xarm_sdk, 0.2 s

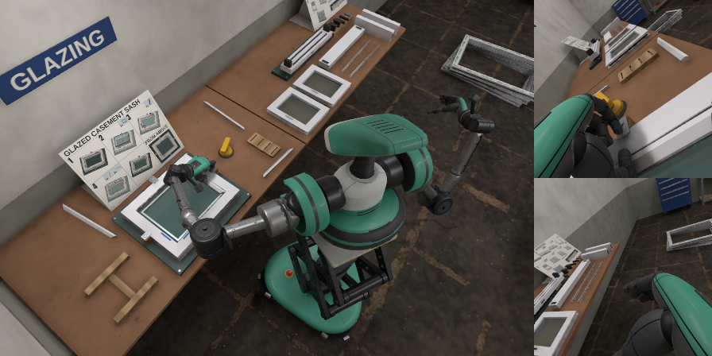R 251 -528 303, 78 35 -52, 41 -91 0, 96, tips 15 -12 123, 21 106 124, 4 106 125, -13 107 122, -28 104 102. L 455 399 64, 13 -23 -96, -46 85 -27, 10, tips 17 -30 105, 18 -66 108, 6 -43 74, -10 -40 66, -22 -39 60. Base. Camera -336 571 1263, 47 -27 -84, -43 -90 5
right.set_servo_cartesian([250.9, -527.6, 302.5, 179.7, -58.7, 24.6])
right.set_gripper_position(850)
right.move_thumb(14.9, -12.0, 123.1)
right.move_index(21.1, 105.6, 124.2)
right.move_middle(3.9, 106.3, 125.3)
right.move_ring(-12.5, 106.7, 121.6)
right.move_little(-28.1, 104.4, 102.2)
left.set_servo_cartesian([454.8, 398.6, 63.8, -164.6, 0.4, -151.6])
left.set_gripper_position(84)
left.move_thumb(16.8, -29.9, 105.3)
left.move_index(17.7, -65.7, 107.6)
left.move_middle(6.3, -43.2, 73.8)
left.move_ring(-10.0, -40.2, 66.0)
left.move_little(-21.6, -38.7, 59.9)
base.move(0.0, 0.0, 0.0)

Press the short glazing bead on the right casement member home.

right.set_servo_cartesian([252.8, -527.0, 303.0, 179.6, -58.6, 24.7])
left.set_servo_cartesian([455.3, 397.8, 83.3, -164.2, 0.1, -151.5])
left.set_gripper_position(149)
left.move_thumb(17.4, -23.2, 110.9)
left.move_index(17.7, -66.2, 107.2)
left.move_middle(6.3, -43.2, 74.0)
left.move_ring(-10.1, -40.3, 65.5)
left.move_little(-21.4, -38.6, 59.9)
